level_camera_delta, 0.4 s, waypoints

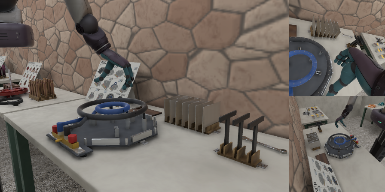R -98 145 849, -9 99 7, 99 8 6, 88, tips 15 -36 106, 21 67 125, 4 67 125, -12 68 122, -28 94 107. Base. Camera 1189, 0 22 98, 100 2 0

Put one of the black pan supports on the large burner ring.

R580504494495557497500i500499500m500500500r500500499l500502499
